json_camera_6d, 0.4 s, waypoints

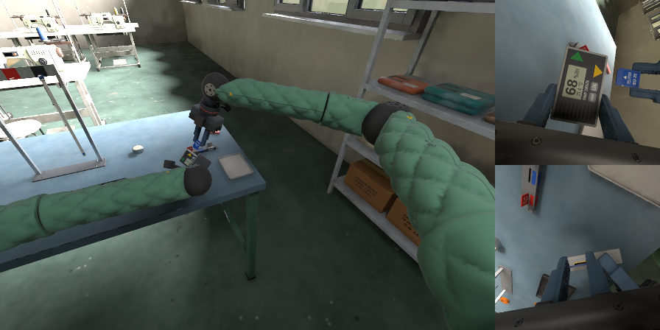R -177 -90 815, -37 75 55, 82 54 -20, 23. L -189 -1 807, -22 -20 95, 57 -82 -4, 55. Camera 578, 0 -79 -62
{"right": {"position": [-0.177, -0.090, 0.815], "rotation": [0.446, -0.376, 0.813, 0.817, 0.541, -0.198], "gripper": 0.023}, "left": {"position": [-0.189, -0.001, 0.807], "rotation": [-0.789, -0.536, -0.301, 0.572, -0.819, -0.041], "gripper": 0.055}}

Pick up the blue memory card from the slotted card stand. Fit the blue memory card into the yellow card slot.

{"right": {"position": [-0.180, -0.086, 0.815], "rotation": [0.445, -0.376, 0.813, 0.818, 0.541, -0.197], "gripper": 0.012}, "left": {"position": [-0.189, -0.002, 0.807], "rotation": [-0.809, -0.492, -0.322, 0.537, -0.841, -0.065], "gripper": 0.040}}
